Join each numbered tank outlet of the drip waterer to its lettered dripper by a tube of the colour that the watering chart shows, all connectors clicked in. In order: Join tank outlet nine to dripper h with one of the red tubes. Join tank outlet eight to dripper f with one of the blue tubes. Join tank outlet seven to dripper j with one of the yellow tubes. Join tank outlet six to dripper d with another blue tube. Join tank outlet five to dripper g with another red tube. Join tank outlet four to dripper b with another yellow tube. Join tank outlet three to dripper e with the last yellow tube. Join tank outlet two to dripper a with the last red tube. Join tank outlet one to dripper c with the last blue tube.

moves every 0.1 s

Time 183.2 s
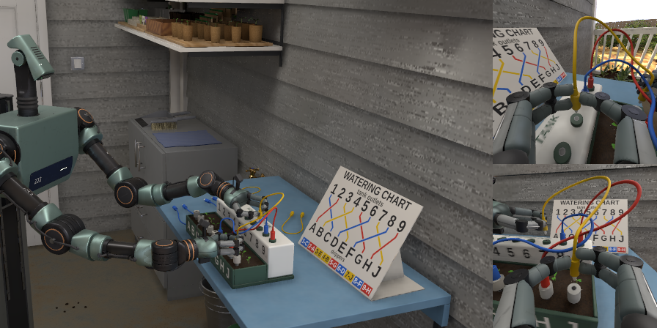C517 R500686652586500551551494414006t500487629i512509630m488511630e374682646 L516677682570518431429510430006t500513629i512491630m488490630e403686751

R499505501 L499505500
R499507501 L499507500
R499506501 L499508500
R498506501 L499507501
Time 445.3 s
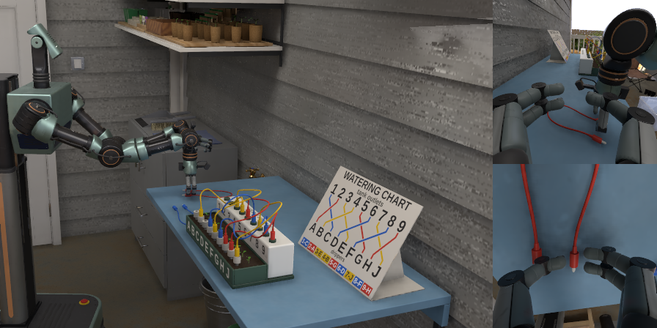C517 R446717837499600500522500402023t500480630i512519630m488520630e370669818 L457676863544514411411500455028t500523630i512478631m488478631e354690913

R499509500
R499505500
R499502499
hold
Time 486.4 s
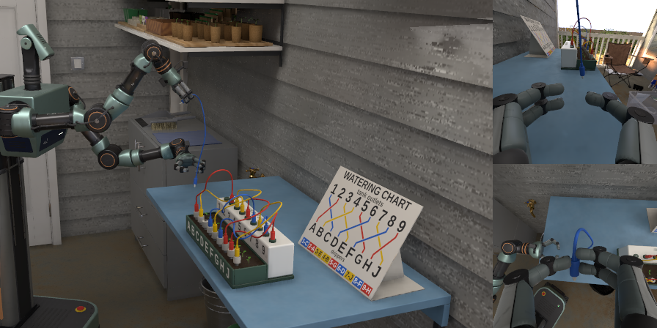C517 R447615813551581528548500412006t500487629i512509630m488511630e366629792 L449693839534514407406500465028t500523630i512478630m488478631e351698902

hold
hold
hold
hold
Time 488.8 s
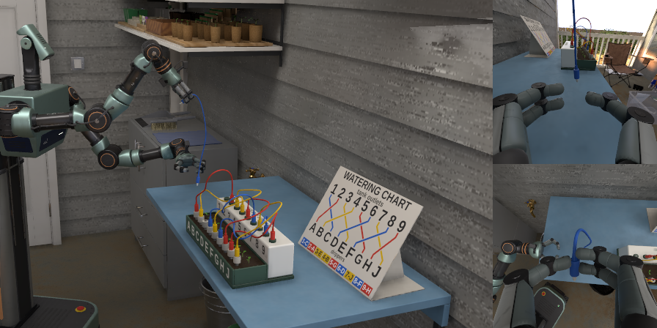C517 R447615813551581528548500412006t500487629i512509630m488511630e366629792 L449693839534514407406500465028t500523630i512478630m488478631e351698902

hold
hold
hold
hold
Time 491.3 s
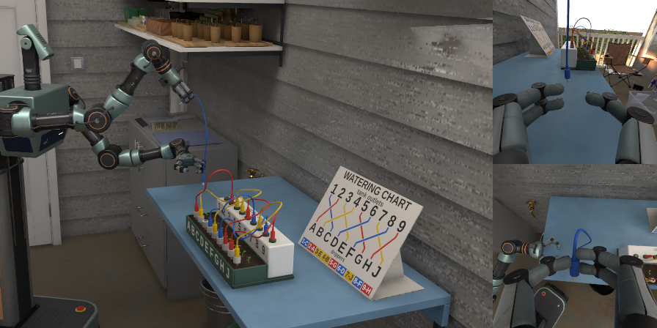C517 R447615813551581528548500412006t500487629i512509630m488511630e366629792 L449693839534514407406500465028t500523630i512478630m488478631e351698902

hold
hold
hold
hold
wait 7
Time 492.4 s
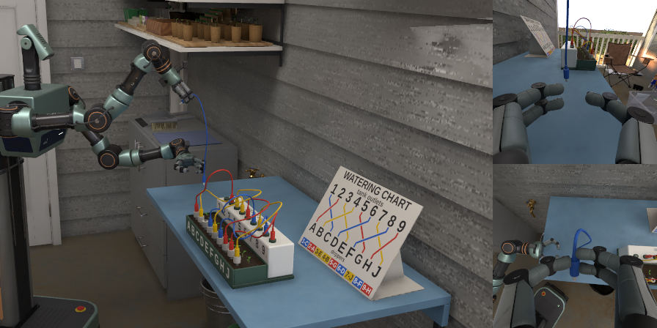C517 R447615813551581528548500412006t500487629i512509630m488511630e366629792 L449693839534514407406500465028t500523630i512478630m488478631e351698902

hold
hold
hold
hold
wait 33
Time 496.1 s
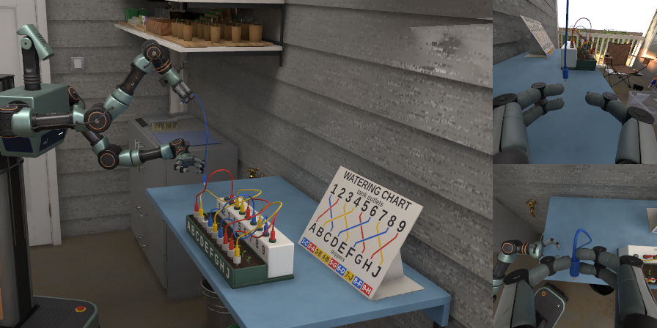C517 R447615813551581528548500412006t500487629i512509630m488511630e366629792 L449693839534514407406500465028t500523630i512478630m488478631e351698902

hold
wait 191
L503499494500500499500
L509499488501500498500
L516499480502499497500
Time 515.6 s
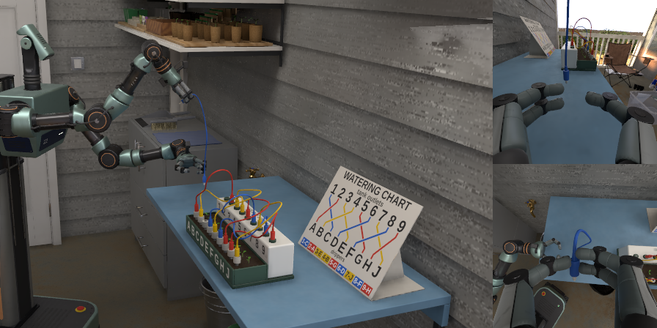C517 R447615813551581528548500412006t500487629i512509630m488511630e366629792 L451693837534514407406501465028t500523630i512478630m488478631e353696900

L521499476502498496500
L522500469502498496500
L521501468502499497500
L516502470
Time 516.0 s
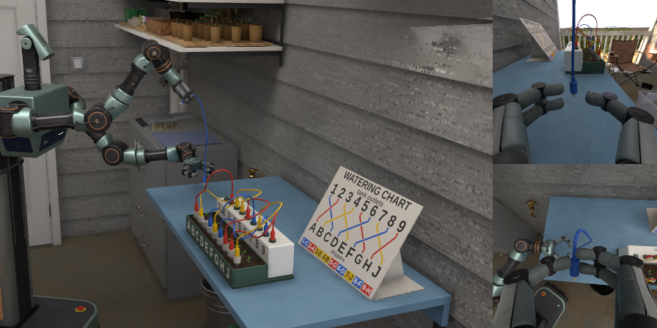C517 R447615813551581528548500412006t500487629i512509630m488511630e366629792 L460693825537515408407506464028t500523630i512478630m488478631e360689891

L510502477
L506502483
L503500489
L501499494
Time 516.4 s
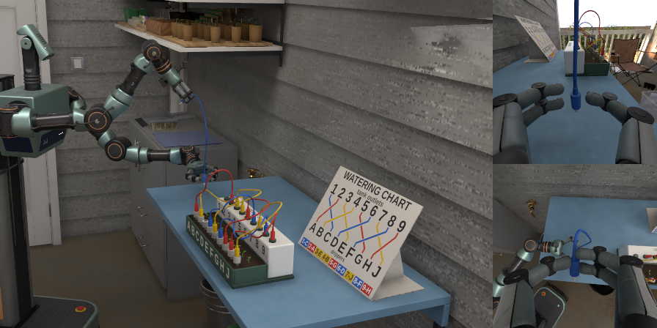C517 R447615813551581528548500412006t500487629i512509630m488511630e366629792 L464695818537515408407507464028t500523630i512478630m488478631e364684887

R498499500
hold
hold
hold
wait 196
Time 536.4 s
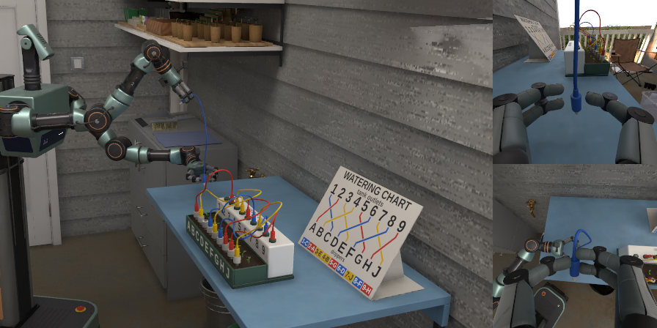C517 R447615813551581528548500412006t500487629i512509630m488511630e366629792 L464695817537515408407507464028t500523630i512478630m488478631e364683886

L498498502499499499500t500495500i500505500m500505500
L497497503498499499500
L497498503i500505500m500505500
Lt500497500i500505500m500505500
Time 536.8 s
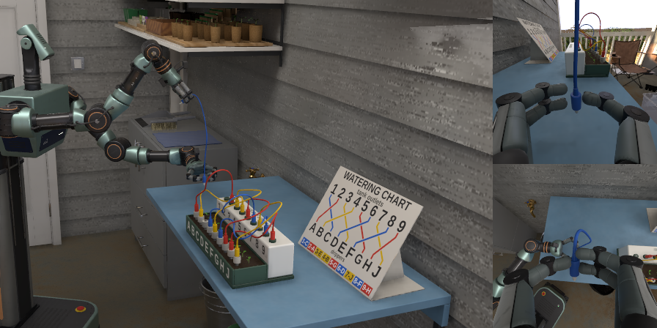C517 R447615813551581528548500412006t500487629i512509630m488511630e366629792 L464694818538513408407507463018t500518630i512483630m488483630e363685887

Li500505500m500505500
Lt500497500i500505500m500505500
L498498500t500496500i500505500m500505500
R499500500500500499500 L498497501t500496500i500505500m500505500
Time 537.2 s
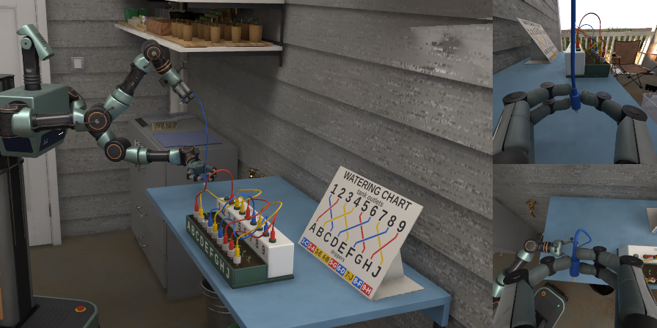C517 R447615813551581528548500412006t500487629i512509630m488511630e366629792 L464694818538513408407507463010t500515630i512488631m488488631e363685887

R503507502502497497500 L498489506501499500500t500501499i500505500m500500499
R509515504505494494500 L499478513t500498497i500502498m500502498
R515526505509491489500 L498464521502498501500t500491494i500506496m500508496
R517533506513488485500 L497455528504497502500t500485492i500509494m500511495
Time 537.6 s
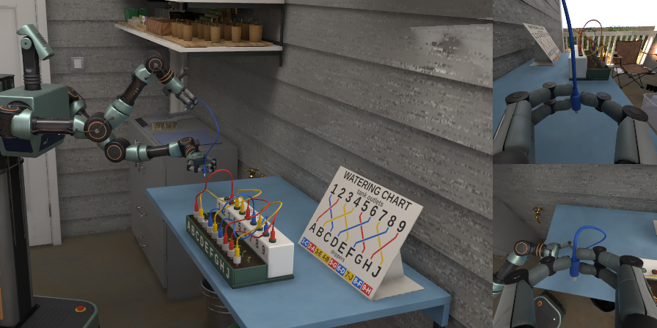C517 R452623815557572540556501417006t500487629i512509630m488511630e366638791 L464684825540516410408507461007t500514629i512490630m488490630e362686889

R513537505515488482500 L493447534505494503500t500486492i500510494m500512494
R508536504515489480500 L489443536506492503500
R501533502515491479500 L486443537506488503500t500487492
R495529499515493480500 L485444537505485502500
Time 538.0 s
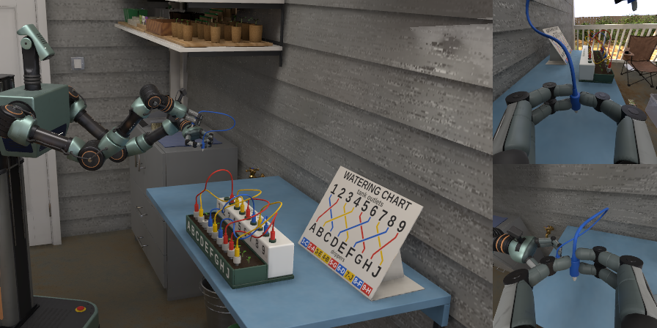C517 R455636817566544561568499427006t500487629i512509630m488511630e361663786 L460662840551525418414507449006t500513629i512491630m488490630e362687896

R488527495515496480500 L485445538503483500500
R483524493515498480500 L485447538501481498500
R478520491514500481500 L484451536499480497500
R475515490512501484500 L484455533498481496500
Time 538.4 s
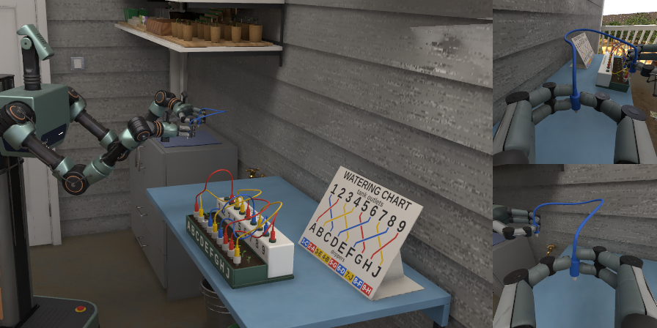C517 R448645814573513568569495427006t500487629i512509630m488511630e347686783 L455642856572524435431510428006t500513629i512491630m488490630e362688902

R477511490510501487500 L485463527497485496500
R482507492507501491500 L488473519497489496500
R490503496504501495500 L494487510498494498500
L498495503
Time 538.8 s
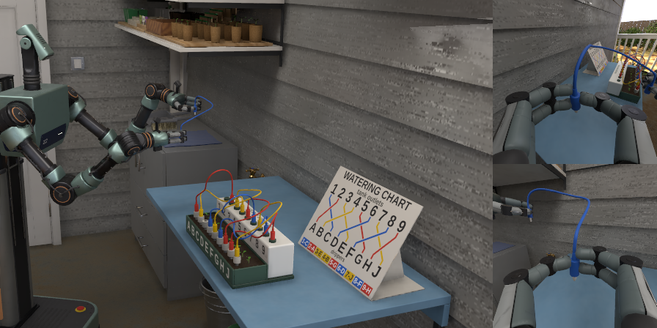C517 R442647811574499567567493426006t500487629i512509630m488511630e336696781 L452632863581519444442510419006t500513629i512491630m488490630e362688905

hold
hold
R499499500
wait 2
L498499499
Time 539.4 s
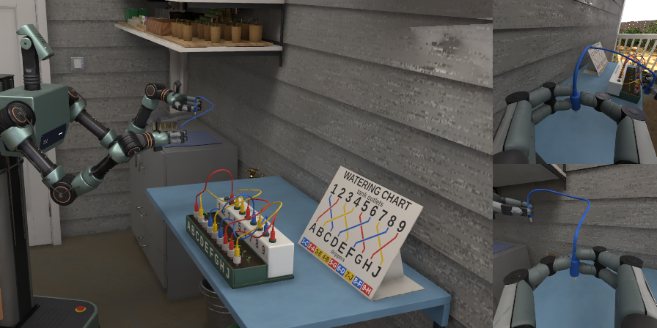C517 R442648812574499567567493426006t500487629i512509630m488511630e336696781 L452632863581519444442510419006t500513629i512491630m488490630e362687905

hold
hold
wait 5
B501499499
B507494490
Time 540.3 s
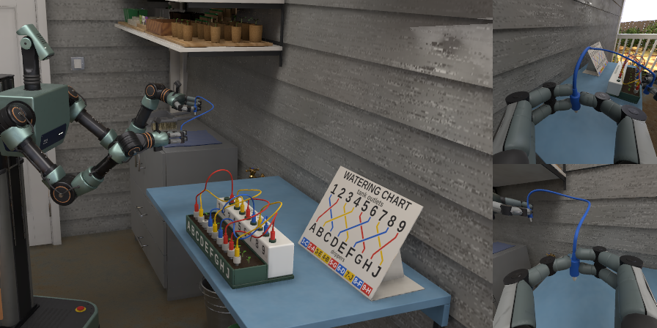C517 R442647811574499567567493426006t500487629i512509630m488511630e336696781 L452632862581519444442509419006t500513629i512491630m488490630e362688904

B517484475
B528473457
B537464444
B543458434
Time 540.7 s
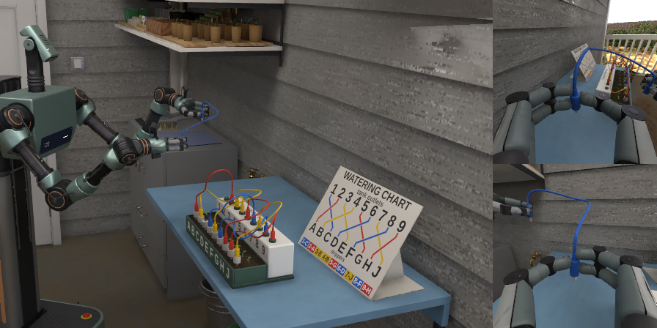C517 R447648777583499556556493418006t500487629i512509630m488511630e337696764 L463633827573519434432509428006t500513629i512491630m488490630e376687884

B545456431
B541458435
B537463442
B529471453
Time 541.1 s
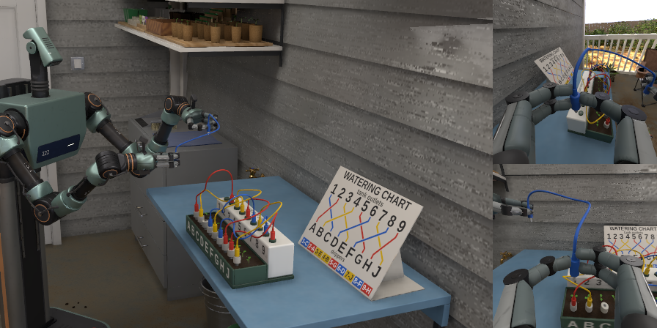C517 R446648728591499541541494409006t500487629i512509630m488511630e336697735 L470633773560520422420510441006t500513629i512491630m488490630e396688845

B519481468
B509491485
hold
hold
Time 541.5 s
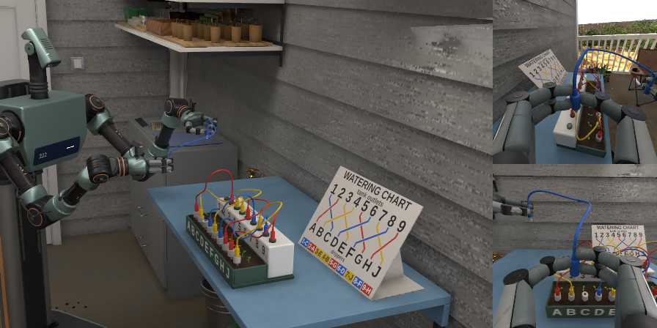C517 R444648718593499538537493407006t500487629i512509630m488511630e334697726 L470632763557519420418510444006t500513629i512491630m488490630e400688833

hold
hold
hold
hold
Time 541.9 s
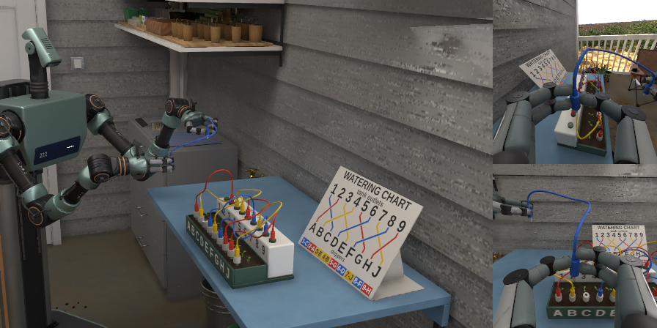C517 R444648718593499537537493407006t500487629i512509630m488511630e334696726 L470633763557519420418510444006t500513629i512491630m488490630e400688833

hold
hold
hold
hold
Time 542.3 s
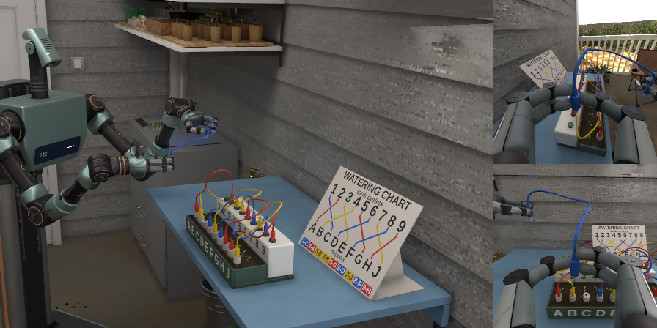C517 R444648718593499537537493407006t500487629i512509630m488511630e334696726 L470632763557519420418510444006t500513629i512491630m488490630e400688833

hold
hold
hold
hold
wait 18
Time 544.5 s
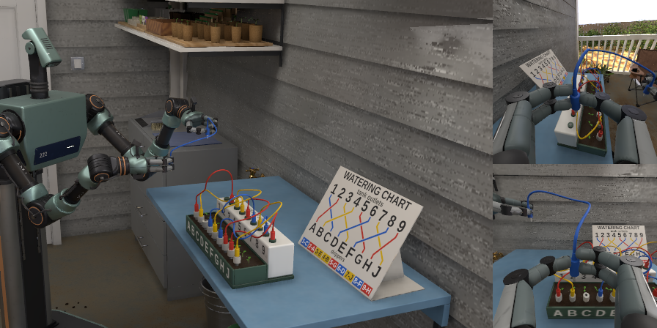C517 R444648718593499537537493407006t500487629i512509630m488511630e334696726 L470632763557519420418510444006t500513629i512491630m488490630e400688833

R501508498 L502506498
R504518496 L507514496
R507531493 L512524493
R510539491 L516530490500500499500
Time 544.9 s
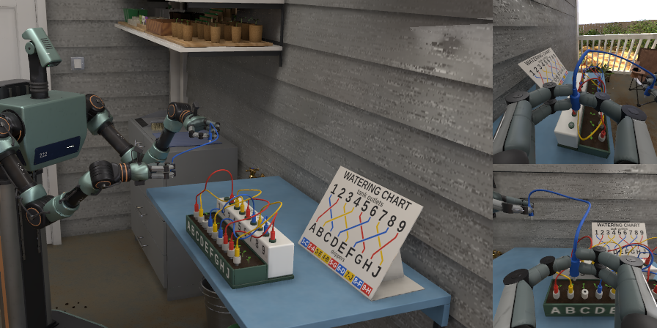C517 R446655717593499538537493408006t500487629i512509630m488511630e332698726 L473638761557519420418510444006t500513629i512491630m488490630e398689833

R513547489500499500500 L519538488
R516552490 L522543487499500499500
R521549493 L522545487
R527544499 L522545487500499499500
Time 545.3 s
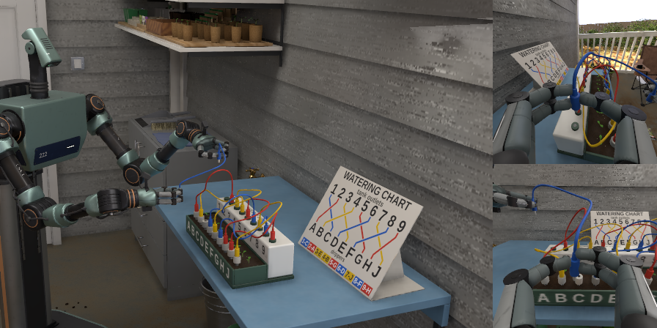C517 R453675712592499539538494408006t500487629i512509630m488511630e331698725 L482655756557518420418510444006t500513629i512491630m488490630e394693833

R532530506 L518542487
R534519511 L513537488
R529508513 L507529491
R523504512 L502523493
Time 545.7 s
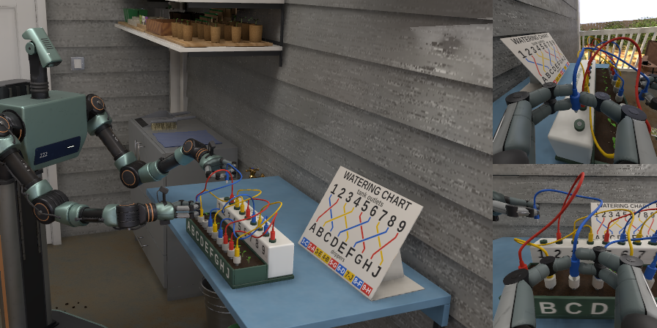C517 R467685716592499539539494408006t500487629i512509630m488511630e340692726 L489671751557518420418511444006t500513629i512491630m488490630e391695830

R517501509 L500519494
R513501506 L499514495
R506500503 L500508497
R501499502500500501500
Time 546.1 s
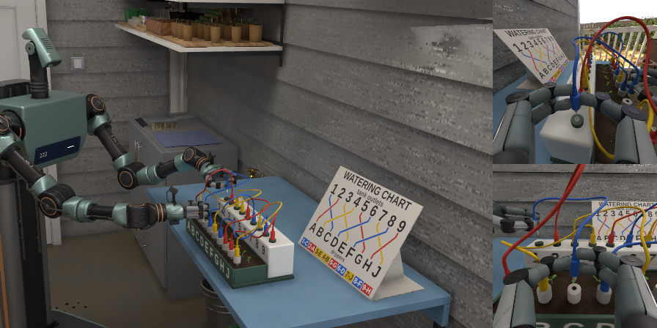C517 R473686718592499538538493408006t500487629i512509630m488511630e345687727 L489678749557518420418511444006t500513629i512491630m488490630e389696829

hold
hold
hold
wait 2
R498502499 L498502500500500499500
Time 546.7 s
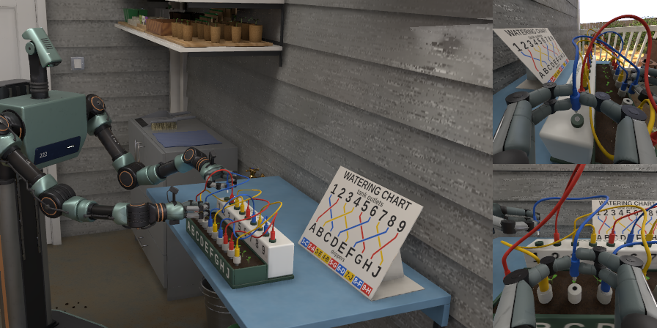C517 R473686718592499539538494408006t500487629i512509630m488511630e345687727 L489678749557518420418511444006t500513629i512491630m488490630e389696829

R498505499500500499500 L498505500
R499507499 L498508500
R499507500 L498507500
R499506501 L498507500
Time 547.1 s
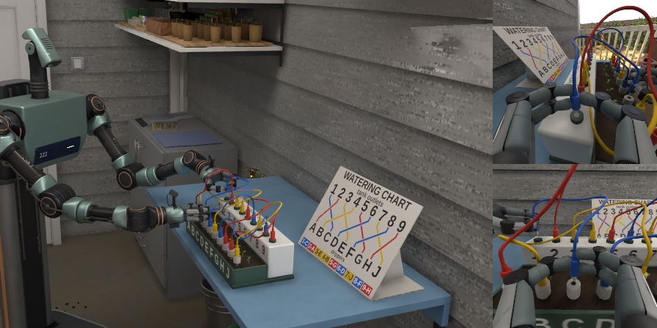C517 R473689718592499539538494408006t500487629i512509630m488511630e345687726 L489681748558518420418511444006t500513629i512491630m488490630e388697830

R498506501 L499506500
R499506501 L499506500
R499507500501500501500 L499507500500500501500
R499509500 L499508500
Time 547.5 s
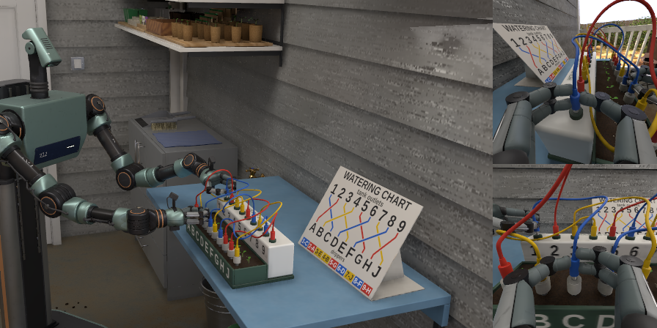C517 R473691718592499538538494408006t500487629i512509630m488511630e345687726 L489683748558518420418511444006t500513629i512491629m488489630e388697830

R499511500500500502500 L500510500
R500511500 L500512500501500501500
R500513500500500502500 L500513500501500502500
R500515500500500503500 L500514499502500503500
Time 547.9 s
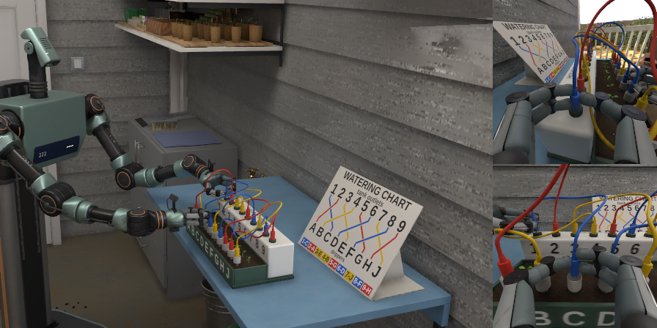C517 R473692718592499539538494408006t500487629i512509630m488511630e346685726 L488684749558517420418511443006t500513629i512491629m488489630e388697830

R500516500499500504500 L501516499503501503500
R500514500500500500500 L500516499501501501500
R499512500502500497500t500513492i500489494m500488494 L499515500498500499500
R499508500 L499507500
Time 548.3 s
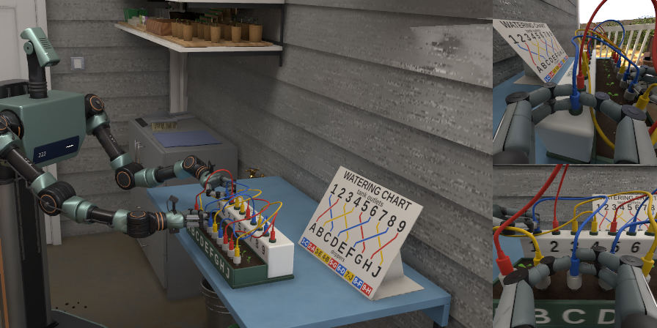C517 R473694718592498539538494408006t500487629i512509630m488511630e346685725 L489686748558517420418511444006t500513629i512490630m488489630e387697830

R499505500500500502500 L500504500501500501500
R499504500499500502500 L500503500
R499504500
hold
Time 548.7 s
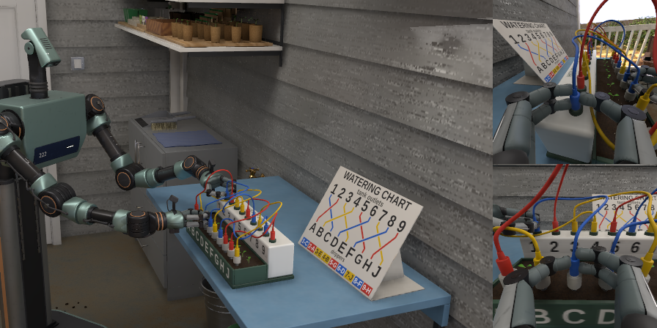C517 R473693718592499539538494408006t500487629i512509630m488511630e346686726 L489685748558518420418511444006t500513629i512490630m488489630e387698830

hold
R499502500t500511493i500492495m500490495 L499501500t500489494i500508496m500510495
R499500500t500501497i500503498m500501498 L499499500t500500498i500498499m500499498
R499499500t500489501i500511500m500511500 Lt500511501i500486501m500489500
R498499499t500484503i500517501m500511500 L498498501t500516502m500484500
